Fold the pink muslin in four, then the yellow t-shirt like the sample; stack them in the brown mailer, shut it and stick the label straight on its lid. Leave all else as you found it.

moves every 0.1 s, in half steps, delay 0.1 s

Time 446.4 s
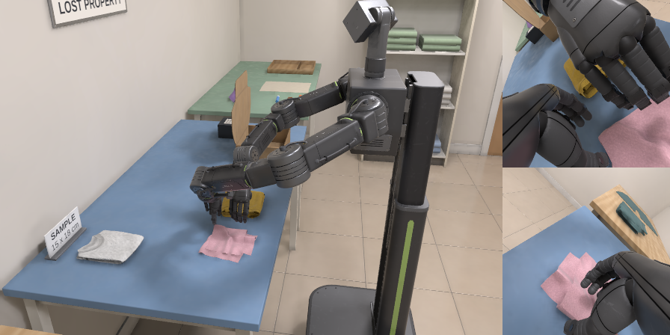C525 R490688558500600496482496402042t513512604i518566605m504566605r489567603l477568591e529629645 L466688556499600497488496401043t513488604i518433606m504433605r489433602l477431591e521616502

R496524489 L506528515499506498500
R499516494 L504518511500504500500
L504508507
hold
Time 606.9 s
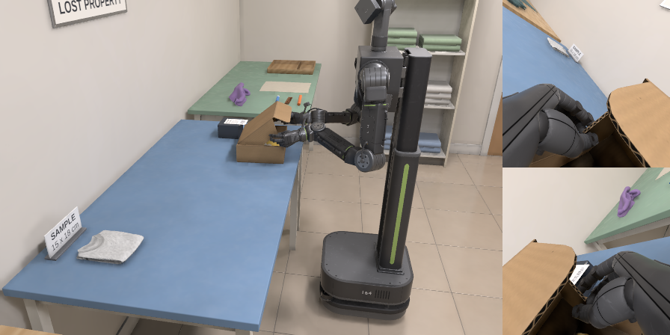C525 R527672759405515474474506597011t512529605i520553605m501551604r491536548l482534543e637674786 L519672700414515549549494587002t512465604i519452606m505449603r491464547l482465543e613676642

Rt501482500i499523497m502519500
Rt500482500i499519499m503521499r500500502l500500501
Rt500482500i500514501m502524498r500500502l500500501
Rt500483498m502517499l500500501
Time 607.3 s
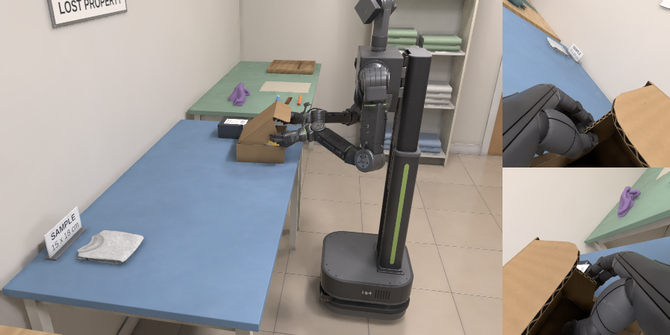C525 R527672759405515474474506596058t513507605i519579603m504575605r491534552l482533548e637674786 L519672700414515549549494587002t512465604i519452606m505449603r491464547l482465543e613676642

Rm501507500r500500502
Ri500503500m500500501l500500501
Rr500500501
Rt500499500
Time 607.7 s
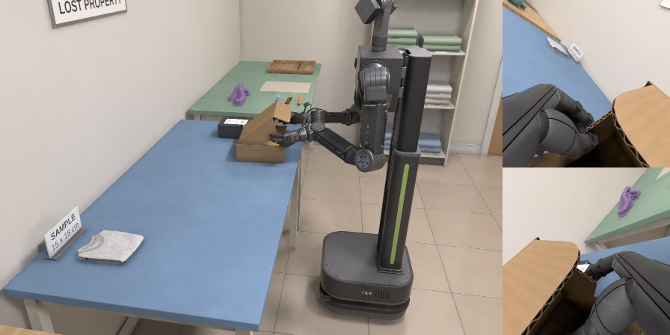C525 R527672759405515474474506596081t513490603i520588604m505591605r491534554l482533549e637674786 L519672700414515549549494587002t512465604i519452606m505449603r491464547l482465543e613676642

Rr500499501l501500501
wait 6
R508498502
R521496508
R537492515e528490523
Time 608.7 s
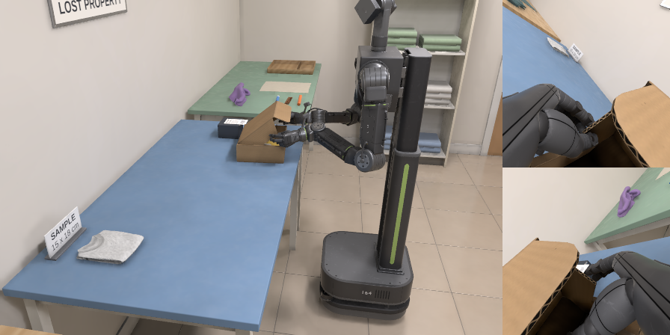C525 R528672759405515474474506596081t513489603i520589604m505590605r492533556l482533550e637674786 L519672700414515549549494587002t512465604i519452606m505449603r491464547l482465543e613676642

R547488521e539486530
R547486528499498498500e544482534
R535484535498494497500e544480532
R520482546496486493500e541474541
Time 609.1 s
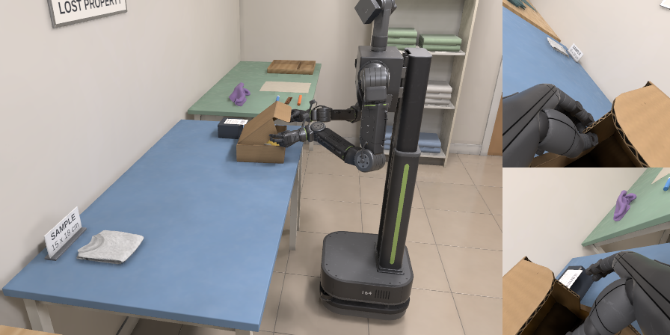C525 R535670763405516473474507596081t513489603i520589604m505590605r492533556l482533550e643672791 L519672700414515549549494587002t512465604i519452606m505449603r491464547l482465543e613676642

R508480556492478491500e533464559
R500476563491470489500e524452579
R493474567490466487500e512438595
R488472565489466486500
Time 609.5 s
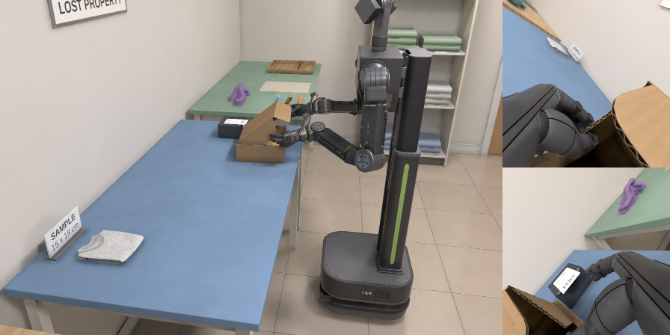C525 R536667773411520459461513591081t513489603i520589604m505590605r492533556l482533550e650666801 L519672700414515549549494587002t512465604i519452606m505449603r491464547l482465543e613676642

R485470558489466486500
R482468543494466485500e473404600
R480464526502468485500e464408584
R478460511510470485500
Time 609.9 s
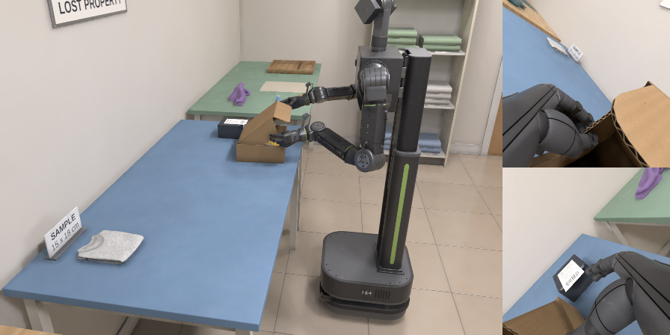C525 R534662782424524440444522580081t513489603i520589604m505590605r492533556l482533550e648651820 L519672700414515549549494587002t512465604i519452606m505449603r491464547l482465543e613676642

R479456501520472486500
R476452495525472487500
R477448493528472488500
R477444488528474488500
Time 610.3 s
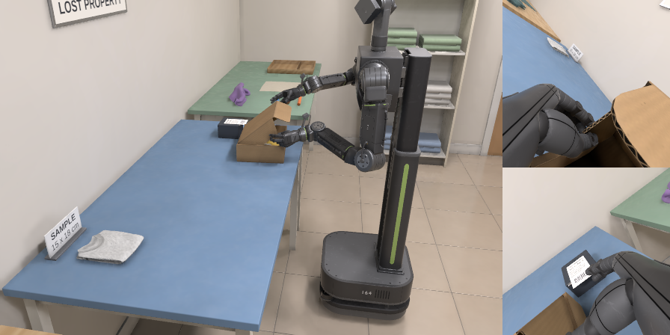C525 R530655782438538432433518572081t513489603i520589604m505590605r492533556l482533550e639636831 L519672700414515549549494587002t512465604i519452606m505449603r491464547l482465543e613676642

R476444484528474488500
R477446477530474487500
R477450474530472487500
R480454470528472488500
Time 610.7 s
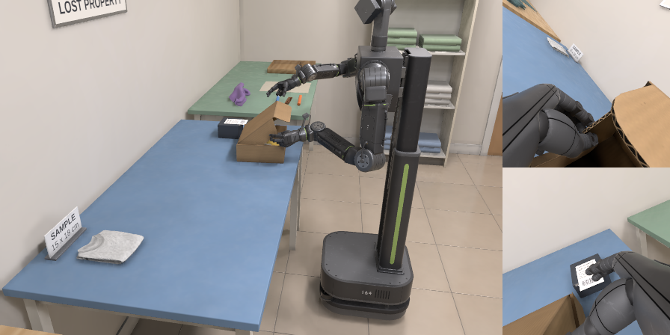C525 R526646779452554431423512563081t513489603i520589604m505590605r492533556l482533550e629627835 L519672700414515549549494587002t512465604i519452606m505449603r491464547l482465543e613676642

R481460467528472488500
R484468465528472488500
R486478462528472488500
R492486456528472488500e434494483
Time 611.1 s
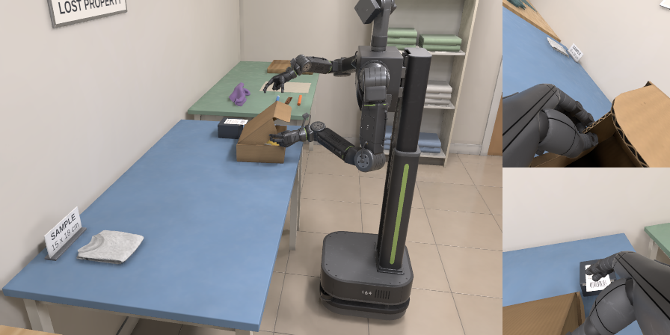C525 R523640774468569435414509551081t513489603i520589604m505590605r492533556l482533550e618626834 L519672700414515549549494587002t512465604i519452606m505449603r491464547l482465543e613676642

R496492446528472488500e433490482
R498496438528474488500e426492474
R500496430528474488500e423484472
R502496422528474488500e419472469
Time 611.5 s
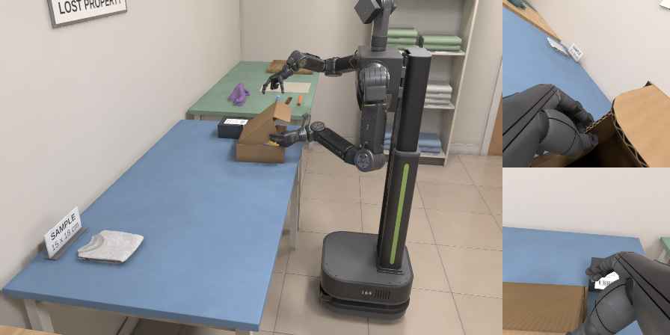C525 R522639765484581443408508537081t513489603i520589604m505590605r492533556l482533550e606625831 L519672700414515549549494587002t512465604i519452606m505449603r491464547l482465543e613676642

R505496414528472488500e414458465
R505498411526472489500e418452463
R506498413526474489500e419444457
R505504418523478491500e428442457
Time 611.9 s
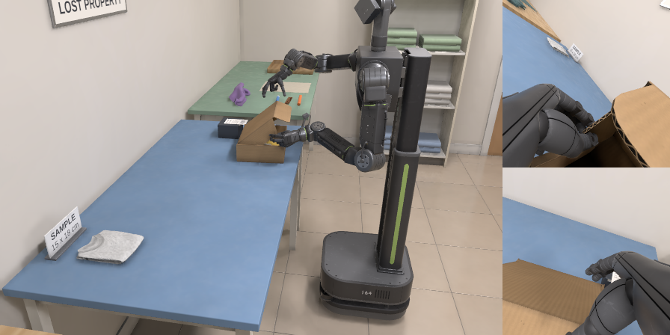C525 R523640750499590456403510523081t513489603i520589604m505590605r492533556l482533550e591619825 L519672700414515549549494587002t512465604i519452606m505449603r491464547l482465543e613676642

R506510424519484493500e437444456
R506520431513488495500e448452459
R505528439510490497500e457460463
R505530446508492498500e463470466
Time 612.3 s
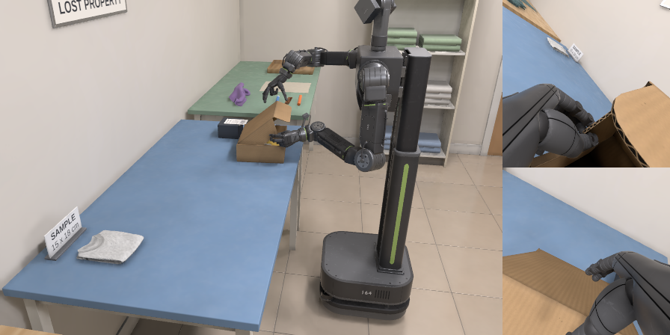C525 R524642737507594467402512514081t513489603i520589604m505590605r492533556l482533550e579609817 L519672700414515549549494587002t512465604i519453606m505449603r491464547l482465543e613675642

R504526456506494499500e470472469 Le495500496
R502518468e481478479
R502508485502498499500
R503504493
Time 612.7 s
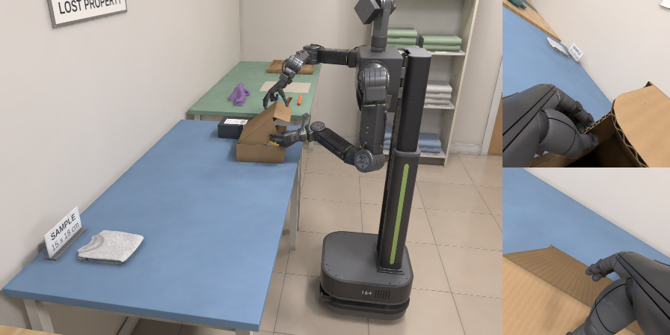C525 R524647730509595470401513511081t513489603i520589604m505590605r492533556l482533550e574604811 L519672700414515549549494587002t512465604i519453606m505449603r491464547l482465543e613676642

hold
R502498499
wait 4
Rr500500501
Ri499500500r500498510l501498505
Rm499500500r499511534l500500521
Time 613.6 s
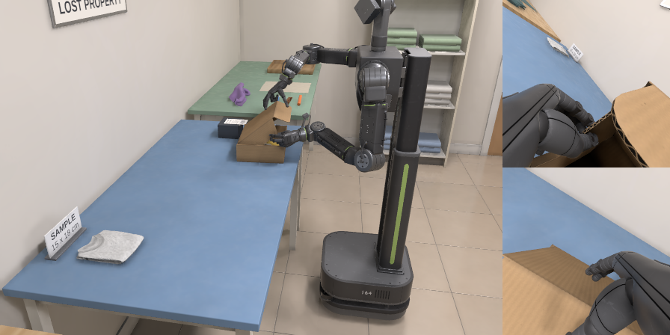C525 R524647730509595470401513511081t513489603i520589604m505590605r492533556l482533550e573603811 L519672700414515549549494587002t512465604i519453606m505449603r491464547l482465543e613676642

Ri498500500m498500500r497535544l497519538
Rr498555532l494549532
Rr499540513l493550514
Rr500522500l497530498
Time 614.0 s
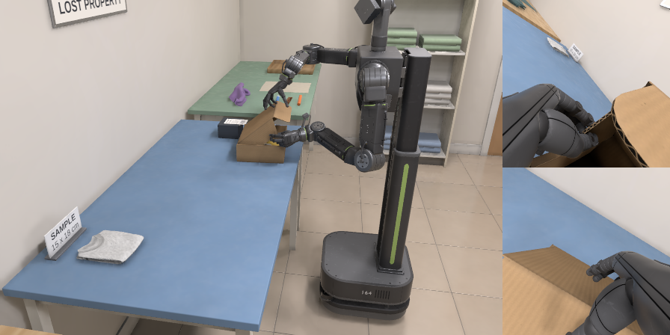C525 R524647730509595470401513511081t513489603i518589604m503590605r489565602l480553591e573603811 L519672700414515549549494587002t512465604i519453606m505449603r491464547l482465543e613676642

Rr500510498l500511496
Rt500502501i500498501m500498500r500505499l500506497
R503504501499500503500l500504498
R504508502500500504500e504492507
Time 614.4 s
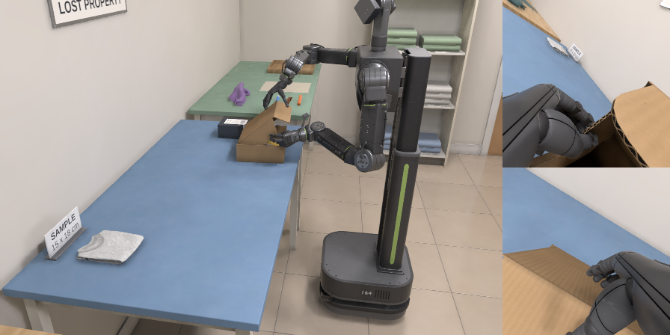C525 R524647730509595470401513511081t513490603i517589604m503590605r489589602l477584588e573603811 L519672700414515549549494587002t512465604i519453606m505449603r491464547l482465543e613676642

R505512504500500504500e505490509
R503510505500500504500e505490509
R503512505500500504500e506498506 Le500498500
R503512505500500504500e503498505
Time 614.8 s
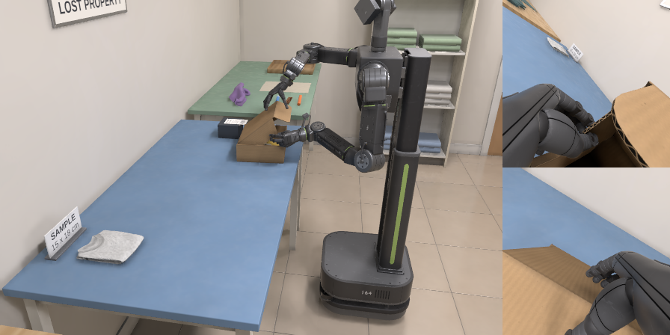C525 R524649731507595470401511511081t513492604i517588605m503588605r489589602l476587586e574602812 L519672700414515549549494587002t512465604i519453606m505449603r491464547l482465543e613676642

R505512504500500504500 Le499494498
R505512504500500504500
R505510504500500504500
R503512505500500504500
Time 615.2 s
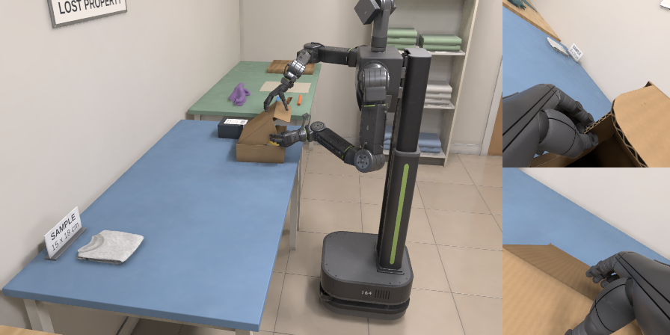C525 R525651732504595470401508511081t513492604i517587605m503588605r489589602l476587586e575602812 L519672700414515549549494587002t512465604i519453606m505449603r491464547l482465543e613676642

R503512505499500505500
R502510503500500504500
hold
R503502501501500502500
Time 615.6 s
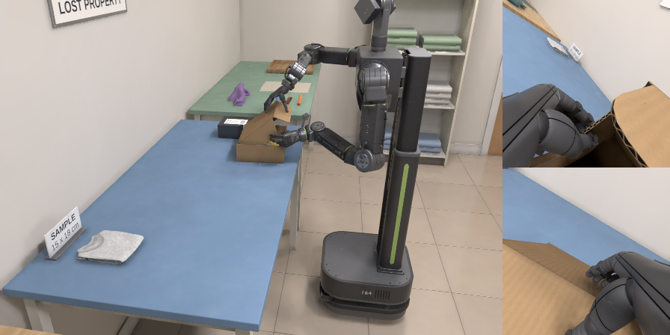C525 R525653733501595470401505511081t513491604i517587605m503588605r489589602l476587586e576604814 L519672700414515549549494587002t512465604i519453606m505449603r491464547l482465543e613676642

hold
Rt499499500 Lt503487495i498515494
R502500499
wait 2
R501500497t500501500
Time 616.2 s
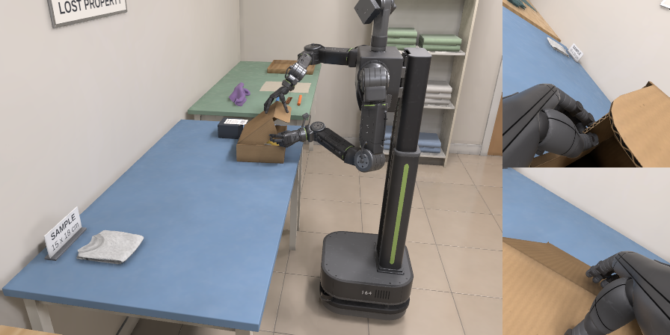C525 R525654733501596470401504511081t513490603i517587605m503588605r489589602l476587586e576604814 L519672700414515549549494587002t512465604i520453606m505449603r491464547l482465543e613676642

hold
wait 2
Lt502493498i499509497
Rt500502501 Lt500499500i500501500
Lt500501500i500499500m500499500
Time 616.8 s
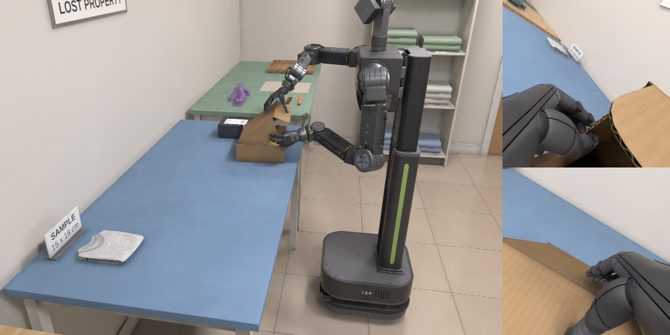C525 R525654732501596470401504511081t512490603i517587605m503588605r489589602l476587586e576604813 L519672700414515549549494587002t512465604i520453606m505449603r491464547l482465543e613676642

Lt500501500i499499500m500498500
Lt500502499i499498499m500497500
Lt500502499i499498499m500497500
Lt500510500i500489499m500491501r500501502l500500501
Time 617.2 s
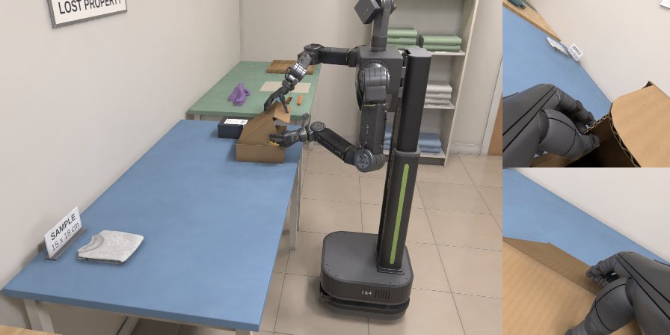C525 R525654732501596470401504511081t512491604i517587605m503588605r489589602l476587586e576604813 L519672700414515549549494587006t512467604i520450606m505447603r491464547l482465543e613676641

Lt500512501m500490502r500503503l500502504
Li500494500m500493502r500501505l500501503
Li500499500m500499501r500500503l501501505
Rt501502500 Lm500502501r500500502
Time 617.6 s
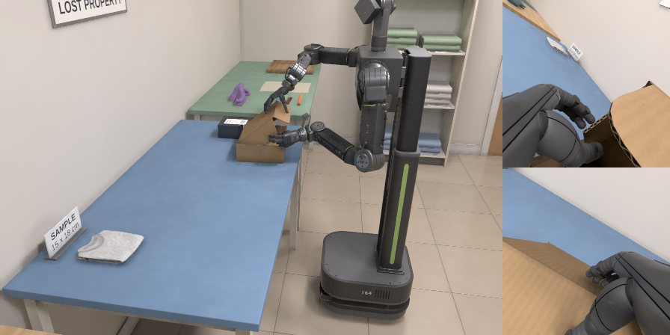C525 R525654732501596470401504511081t512491604i517587605m503588605r489589602l476587586e576604813 L519672700414515550549494587027t512478604i520440605m505437605r491466550l481467545e613676641

Lm500503500r500500502l501501503
L509496495m500503500
L521492488t501501500r500500502l500500501
L534488475r500500502
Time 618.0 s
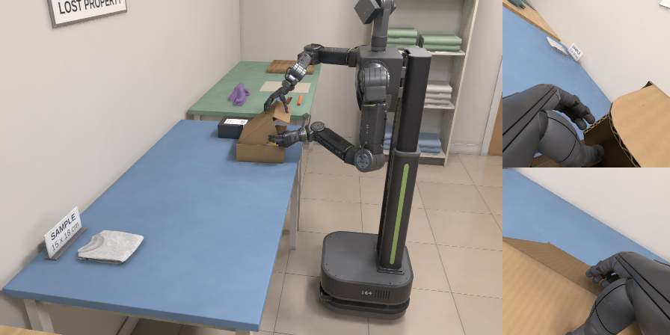C525 R525654733501596470401504511081t513491603i517587605m503588605r489589602l476587586e576604813 L519672700414515550549494587027t512480605i520441605m505440605r491466553l482467549e613676641

Rt500501501 L543486463
R502500499 L536484455502504499500
L519484449502514496500
L502484448503522493500
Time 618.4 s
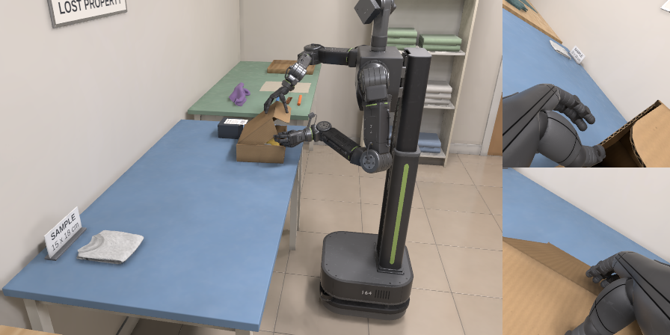C525 R525654733501596470401504511081t513491604i517587605m503588605r489589602l476587586e576604813 L525670695415515550550494586027t513480605i520441605m505441605r491466555l482467550e618674635

L491486445505526492500
Rt499500500 L485486444505526492500
L484486442505526492500
L481488441505526492500
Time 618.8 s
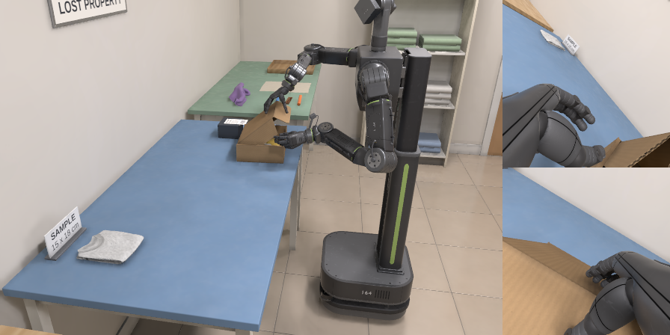C525 R524654732501596470401504511081t513491604i517587605m503588605r489589602l476587586e576604813 L525667686424517562561489578027t513481605i520441605m505441605r491466555l482467550e617666618

L476490440505526492500
L475490445505524492500
L477492453506520494500
L482494466504512495500
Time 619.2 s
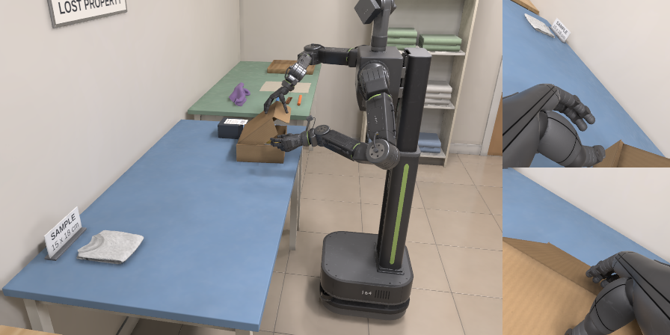C525 R525654732501596471401504511081t512491604i517587605m503588605r489589602l476587586e576604813 L521666676436518574573484567027t513481605i520441605m505441605r491466555l482467550e612651601

L492498482501506497500
hold
hold
hold
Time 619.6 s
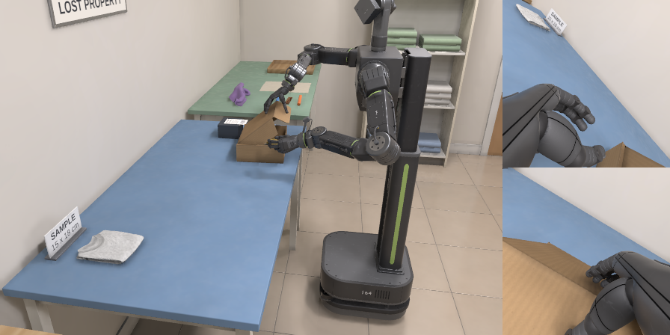C525 R524654732501596471401504511081t512491604i517587605m503588605r489589602l476587586e576604813 L519665671440519578576481562027t513481605i520441605m505441605r491466555l482467550e610645596

R503502501499500503500
R505506501500500504500
R508508502500500507500
R510510501501500509500t501500500r500499500
R510512501502500511500
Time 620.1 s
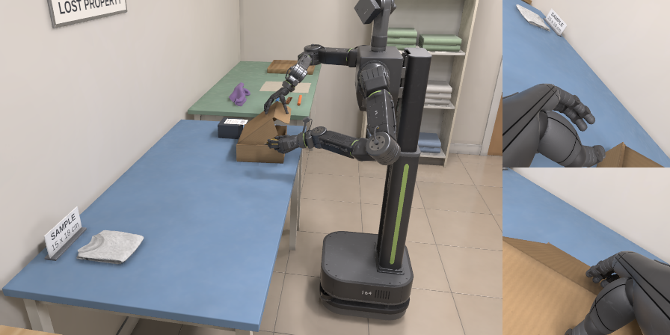C525 R525655732499596471401502511081t513491604i517587605m503588605r489589602l476587586e576605814 L519665671440519578576481563027t513481605i520441605m505441605r491466555l482467550e610645596

R510512501502500511500
R512512500501500509500
R510512501501500509500t499500500
R510514501501500509500
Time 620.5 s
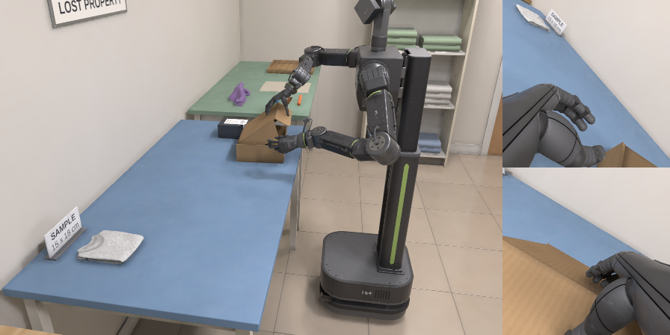C525 R526657732493596471401496511081t513491604i517587605m503588605r489589602l476587586e577607814 L519665671440519578576481563027t513481605i520441605m505441605r491466555l482467550e610645596

R510514501501500509500
R510512501502500511500
R510512501501500509500r500499500
R508508502500498507500
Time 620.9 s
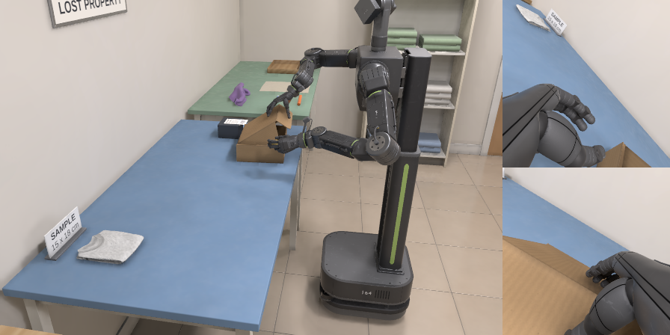C525 R527659732488595472401491511081t513490604i517587605m503588605r489588602l476587586e577610815 L519665671440519578576481563027t513481605i520441605m505441605r491466555l482467550e610645596

R505504501
Rt499501500
hold
hold
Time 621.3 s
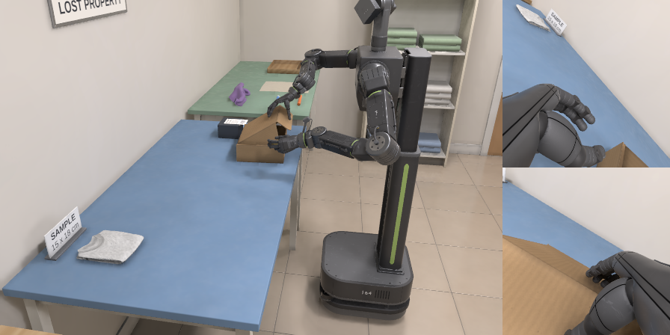C525 R528660732485595472401488510081t513491604i517587605m503588605r490588602l476587586e578611815 L519665671440519578576481563027t513481605i520441605m505441605r491466555l482467550e610645596

hold
Rt498501500m500499500
hold
R504500502
Rt499502500
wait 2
Rt499502500
Rt499503500
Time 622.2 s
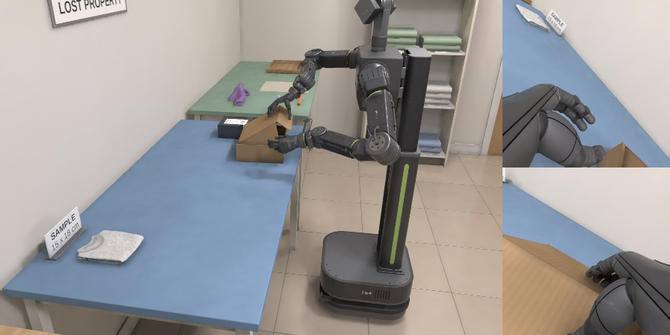C525 R528660733485595472401488510081t512491603i517587605m503588605r490589602l476587586e578611815 L519665671440519578576481563027t513481605i520441605m505441605r491466555l482467550e610645596

R501502502500502504500t500511502i500495500l500496502
R501506502501502513500i500489500l500492504
R501510502503502521500i500488500l500492504
R500514500503502528500t500505501i500500501m500498501r500498501l500498501
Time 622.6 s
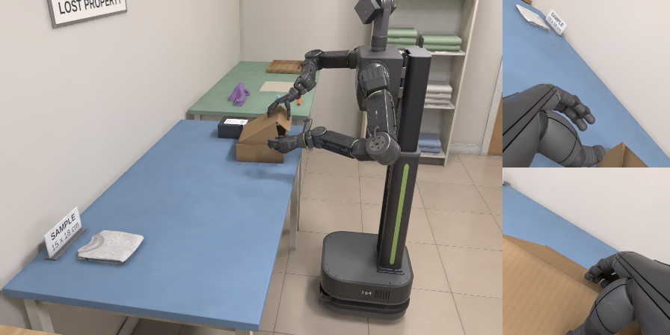C525 R528661733481594473402483510074t512498604i518581605m503588605r490588602l476581589e578612815 L519665671440519578576481563027t513481605i520441605m505441605r491466555l482467550e610645596

R500514500504500530500t500509501i500500502m500498501
R502514499502500531500m500498500
R500512500503500528500i500498500r500501500e504526495
R499510498501500530500i500497500m500499500
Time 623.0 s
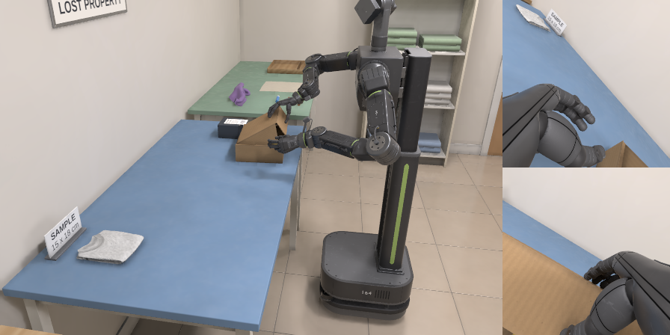C525 R527663733464590475407466510067t513504605i518582606m503586606r490587603l476580590e580618815 L519665671440519578576481563027t513481605i520441605m505441605r491466555l482467550e610645596

R497510499501500530500i500496500m500499500
R498510501502500531500t500503500l500499500
R498510501504500526500t500504500m500498500
hold
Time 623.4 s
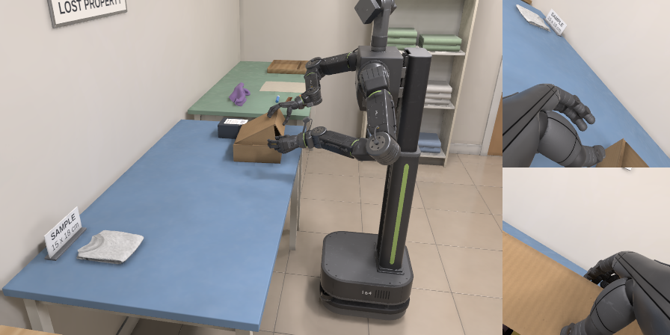C525 R526664733449583476414450509063t513506605i518578606m503584606r490588603l477579590e581623814 L519665671440519578576481563027t513481605i520441605m505441605r491466555l482467550e610645596

Rt500504500m500498500l500501500
R503500501499500503500i500497500
R503500501l500501500
Rm500498500
